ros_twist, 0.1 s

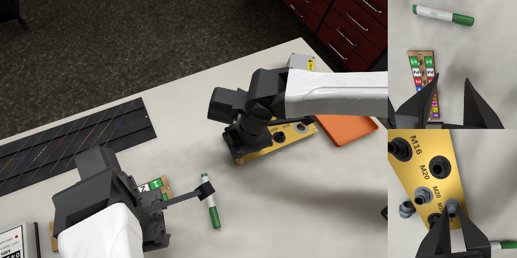R 382 -49 39, 1 0 -100, -98 21 -1, 19. L 330 246 101, 0 -1 -100, -94 34 0, 51. Camera 241 217 612, 42 -23 -88, -52 -85 -3

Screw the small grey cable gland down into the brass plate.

right_twist: {linear: {x: -0.004, y: 0.001, z: -0.002}, angular: {x: 0.04, y: 0.00, z: -1.99}}
right_gripper: {position: 0.009}
left_twist: {linear: {x: 0.000, y: 0.000, z: 0.000}, angular: {x: 0.00, y: 0.00, z: 0.00}}
left_gripper: {position: 0.051}
